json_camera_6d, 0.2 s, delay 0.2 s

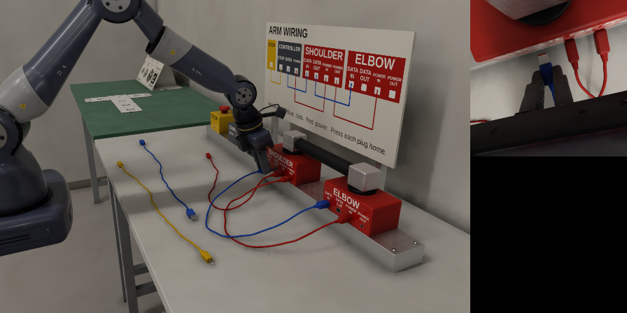R 76 30 1045, 29 83 47, 43 33 -84, 15. Base. Camera 467, 0 -93 -36
{"arm": {"position": [0.076, 0.030, 1.045], "rotation": [0.856, -0.446, 0.261, 0.427, 0.327, -0.843], "gripper": 0.015}, "base": [0.000, 0.000, 0.000]}

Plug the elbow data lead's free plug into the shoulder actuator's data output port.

{"arm": {"position": [0.086, 0.028, 1.050], "rotation": [0.854, -0.452, 0.259, 0.427, 0.323, -0.845], "gripper": 0.000}, "base": [0.000, 0.000, 0.000]}
